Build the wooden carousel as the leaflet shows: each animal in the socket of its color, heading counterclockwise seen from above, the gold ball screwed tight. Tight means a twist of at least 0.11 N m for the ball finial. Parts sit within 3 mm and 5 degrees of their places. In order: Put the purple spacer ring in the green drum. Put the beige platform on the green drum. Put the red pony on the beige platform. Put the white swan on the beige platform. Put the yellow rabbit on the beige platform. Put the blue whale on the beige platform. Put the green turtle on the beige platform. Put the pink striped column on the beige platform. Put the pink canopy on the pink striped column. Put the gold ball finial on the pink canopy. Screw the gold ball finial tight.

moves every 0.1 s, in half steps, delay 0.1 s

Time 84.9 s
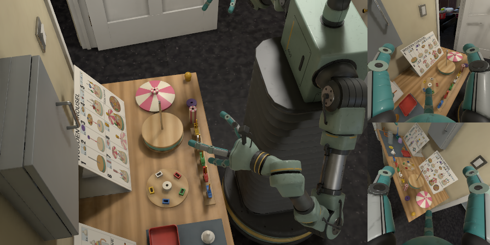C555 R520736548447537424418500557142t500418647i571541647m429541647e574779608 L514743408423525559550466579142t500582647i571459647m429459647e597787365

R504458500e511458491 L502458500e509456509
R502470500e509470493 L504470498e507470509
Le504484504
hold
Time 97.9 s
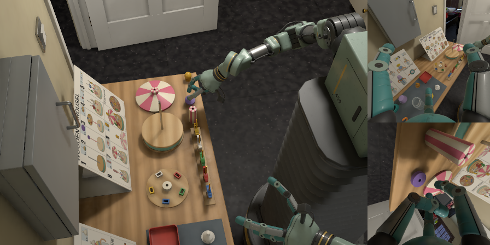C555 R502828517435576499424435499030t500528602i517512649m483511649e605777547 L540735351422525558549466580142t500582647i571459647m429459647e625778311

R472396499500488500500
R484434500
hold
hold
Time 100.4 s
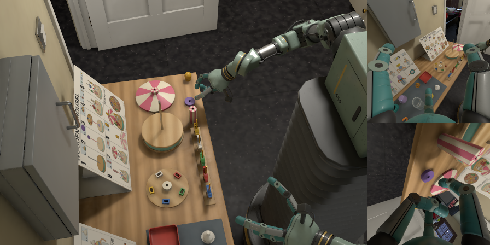C555 R512832520435576502424435502046t500528602i528516647m472516647e614777547 L540735351422525558549466580142t500582647i571459647m429459647e625778311

Rm495503500
hold
hold
hold
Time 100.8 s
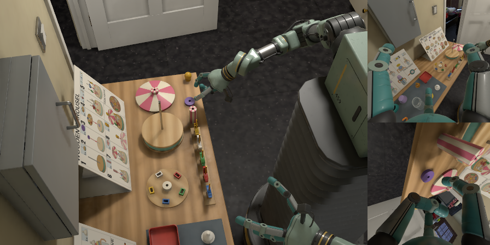C555 R512832520435576502424435502055t500528602i534519647m466520647e614777547 L540735351422525558549466580142t500582647i571459647m429459647e625778311

hold
R490526501
R480552500
R474566499
R474558499
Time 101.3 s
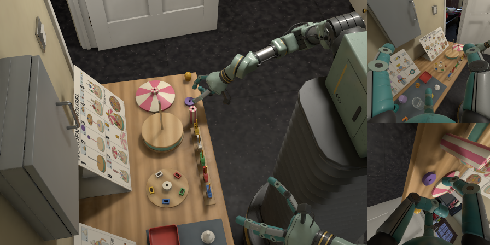C555 R509837520435576502424435502055t500528602i534520647m466520647e612779546 L540735351422525558549466580142t500582647i571459647m429459647e625778311

R476546501
R480536500
R486520500
hold
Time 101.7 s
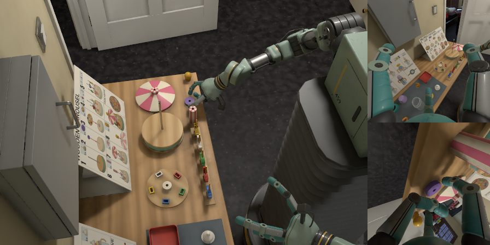C555 R505846520435576502424435502055t500528602i534520647m466520647e608783541 L540735351422525558549466580142t500582647i571459647m429459647e625778311

hold
R502498500
hold
Ri491495500m508495500
Ri493496502m507496502
Ri493496502m507496502
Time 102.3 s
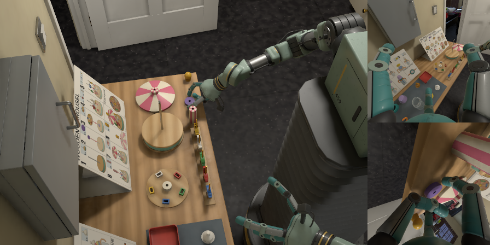C555 R504847520435576502424435502053t500528602i532519647m467519647e608784540 L540735351422525558549466580142t500582647i571459647m429459647e625778311

Ri491495501m508496501
Ri490495500m509495501
Ri489494499m509496500
Ri488495498m512496499
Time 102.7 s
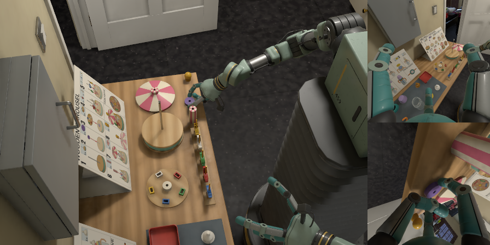C555 R504846520435576502424435502044t500528602i527514650m472515650e608784540 L540735351422525558549466580142t500582647i571459647m429459647e625778311

hold
hold
hold
R500472498
R497440492500496500500
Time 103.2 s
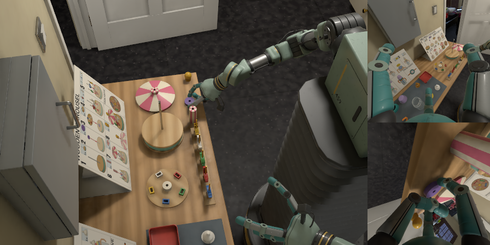C555 R504846520434576502425434502043t500528602i526513651m473514651e608784540 L540735351422525558549466580142t500582647i571459647m429459647e625778311

R486404482502492500500
R479388472500488500500
R474380465500486500500
R472380463500486500500
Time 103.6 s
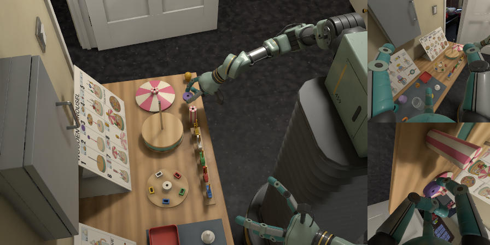C555 R502831516435576499424435499042t500528602i526511651m472513651e605780544 L540735351422525558549466580142t500582647i571459647m429459647e625778311

R472380463500486500500
R472378463500486500500
R474378461500484500500
R472380459500484500500
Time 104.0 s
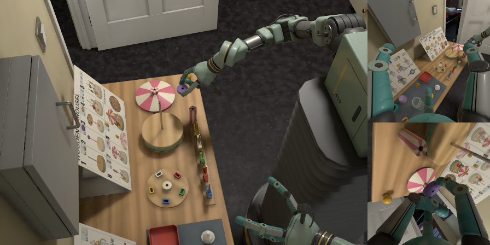C555 R497810510435576494425435492042t500528602i526511651m472513651e596772549 L540735351422525558549466580142t500582647i571459647m429459647e625778311

R467384454500482500500
R462392445500482500500
R451410432500482500500
R443434419500484500500
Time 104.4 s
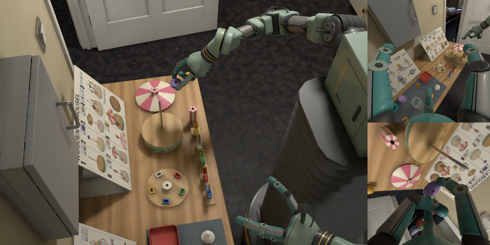C555 R490791501436576487426435484042t500528602i526511651m472513651e584765551 L540735351422525558549466580142t500582647i571459647m429459647e625778311

R437464415498486500500
R441490417498486500500
R451504430500488500500
R464506446
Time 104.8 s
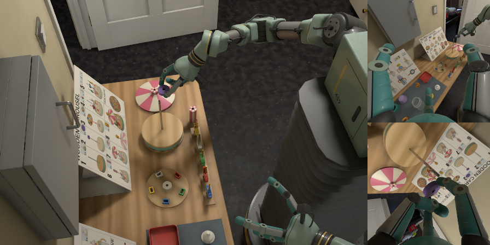C555 R480786487438576481427435478042t500528602i526511651m472513651e569765541 L540735351422525558549466580142t500582647i571459647m429459647e625778311

R479502468500496502500
hold
hold
hold
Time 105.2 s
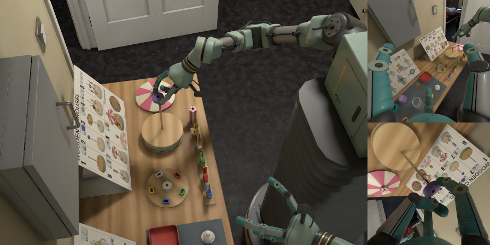C555 R476786481438576480428434476042t500528602i526511651m472513651e564767534 L540735351422525558549466580142t500582647i571459647m429459647e625778311

hold
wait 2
R504504498
R506512497498500498500
R506520497
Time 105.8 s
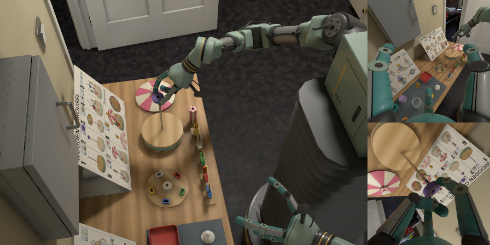C555 R476787481438575480428434476042t500528602i526511651m472513651e564767534 L540735351422525558549466580142t500582647i571459647m429459647e625778311

R504522498
R502522500
R502522500
R502528500
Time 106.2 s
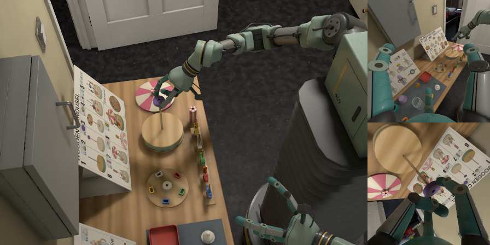C555 R476791480439576479428435477042t500528602i526511651m472513651e565769534 L540735351422525558549466580142t500582647i571459647m429459647e625778311

R502536500e513524487
R502554502
R502570500
R502586500
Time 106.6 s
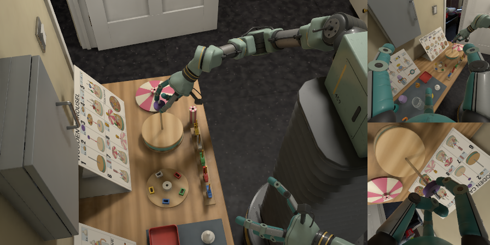C555 R476799480439576479428435477042t500528602i526511651m473513651e567772532 L540735351422525558549466580142t500582647i571459647m429459647e625779311

R502594500
R502598502
R502600500
R502594502
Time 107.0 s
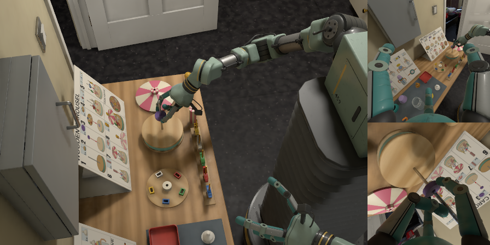C555 R476815480439576479428435477042t500528602i526511651m473513651e572778529 L540735351422525558549466580142t500582647i571459647m429459647e625779311

R502584500
R504566502
R502548500
R502534500
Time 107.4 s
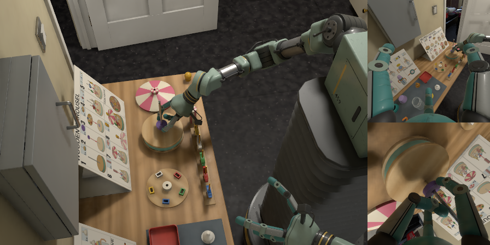C555 R476830480439576479428435477042t500528602i526511651m473513651e575783526 L540735351422525558549466580142t500582647i571459647m429459647e625779311

R502526500
R502516500
hold
hold
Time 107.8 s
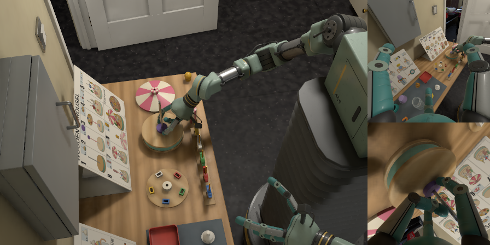C555 R476834480438576479428435477042t500528602i526511651m473513651e576784524 L540735351422525558549466580142t500582647i571459647m429459647e625779311

hold
Ri512507500m488507500
hold
Ri512507500m487507500
Ri508506498m494505498
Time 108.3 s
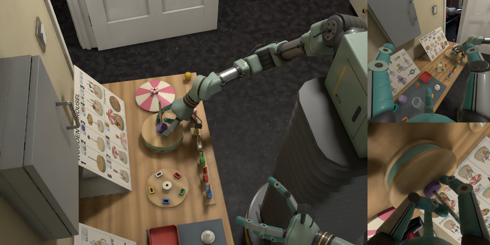C555 R476835480438576479428435477056t500528602i535516651m464518651e576784524 L540735351422525558549466580142t500582647i571459647m429459647e625779311

Ri502504497m498503497
hold
Ri498501498m502500498
Ri499501499m502500498
hold
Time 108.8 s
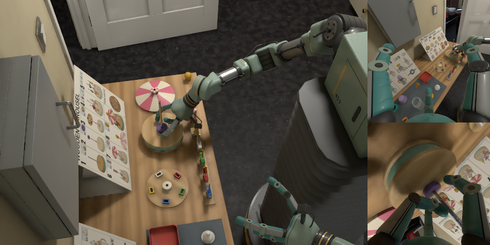C555 R476835480438576479428435477060t500528602i537521647m462521648e576784524 L540735351422525558549466580142t500582647i571459647m429459647e625779311

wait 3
R521476506i500500499
R537454508
R550440485500504500500
R547440453500510500500
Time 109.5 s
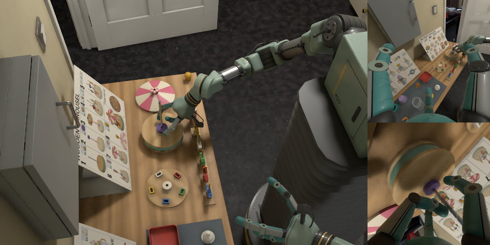C555 R479832481438576479428435477060t500528602i537521647m463521647e578784526 L540735351422525558549466580142t500582647i571459647m429459647e625779311

R536454415500516498500
R522470394500518498500
R513482381500520498500
R512490377500520498500
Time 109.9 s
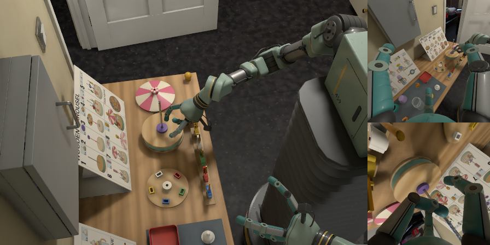C555 R485824470438576483426435482060t500528602i537521646m463521647e579788520 L540735351422525558549466580142t500582647i571459647m429459647e625779311

R512496377502520498500
R513504379502520498500
R511510379502520498500
R513514381500520498500
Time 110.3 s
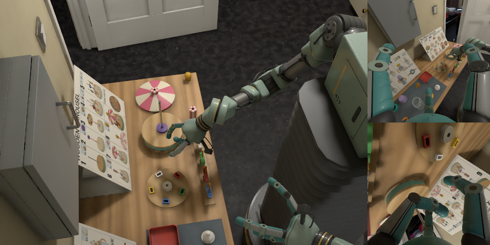C555 R487823448437577492423437491060t500528602i537521646m463521647e577795497 L540735351422525558549466580142t500582647i571459647m429459647e625779311

R512518389500518498500
R511516403500516498500e493492399
R509514422500512498500
R506510442500510498500
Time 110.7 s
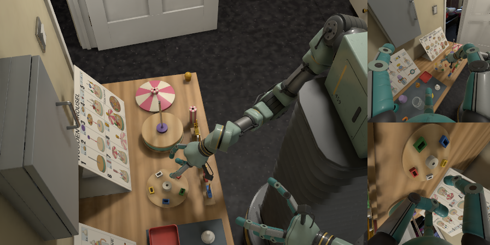C555 R489826429438578499422438499060t500528602i537521646m463521647e576796476 L540736350422525558549466580142t500582647i571459647m429459647e625778311

R506506466
R504500484
R502498498
hold
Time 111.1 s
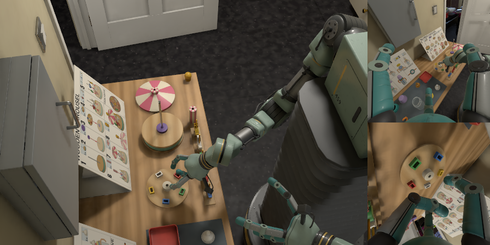C555 R489828421439579502421438502060t500528602i537521646m463521647e576795468 L540735350422525558549466580142t500582647i571459647m429459647e625778311

hold
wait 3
R502498504
hold
R502498504
